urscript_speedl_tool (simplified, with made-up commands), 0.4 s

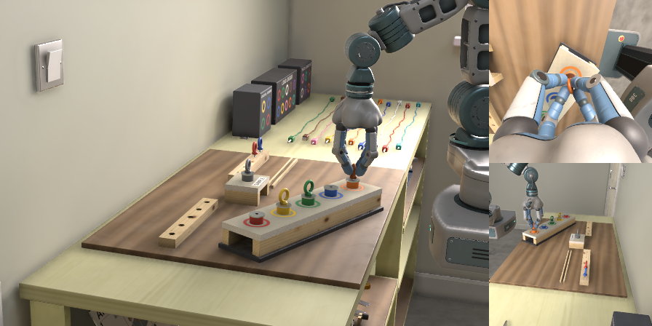R 259 495 1699, 0 100 0, 54 0 -84, 21, tips 0 -21 158, 12 0 159, 0 20 158, -13 0 158. Base. Camera 614, 1 28 96, 100 -3 0

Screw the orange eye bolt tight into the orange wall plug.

speedl(in_tool([0.000, 0.000, 0.001, 0.01, -0.01, 2.06]), a=5)
rq_move(251)
set_thumb([0.000, 0.025, -0.012])
set_index([-0.018, 0.000, -0.016])
set_middle([0.000, -0.034, -0.016])
set_ring([0.026, 0.000, -0.015])
set_base([0.000, 0.000, 0.000])
